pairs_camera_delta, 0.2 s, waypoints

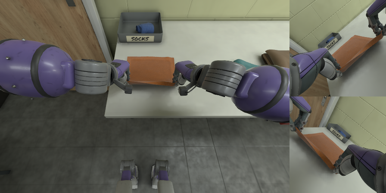R 134 -63 473, -3 36 93, -22 -91 35, 0, tips 15 37 125, 22 51 126, 5 50 125, -12 47 121. L -79 -66 473, 2 36 93, -22 91 -35, 0, tips 15 -36 125, 22 -52 126, 2 -49 126, -12 -47 122. Base. Head 0 62. Camera 1251, 0 -47 -88

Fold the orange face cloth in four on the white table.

R: position x=-1 y=-19 z=-12 rotation rx=-3.0 ry=+1.1 rz=+0.0 thumb thumb_x=+5 thumb_y=+43 thumb_z=-25 index index_x=-4 index_y=-26 index_z=-14 middle middle_x=-1 middle_y=-12 middle_z=-6 ring ring_x=+0 ring_y=+0 ring_z=+0 | L: position x=-1 y=-22 z=-14 rotation rx=-3.0 ry=-0.7 rz=-0.2 thumb thumb_x=+6 thumb_y=-42 thumb_z=-23 index index_x=-4 index_y=+28 index_z=-14 middle middle_x=+4 middle_y=+12 middle_z=-7 ring ring_x=+0 ring_y=-1 ring_z=+0 | base forward=+0 left=+0 turn_left=+0.0
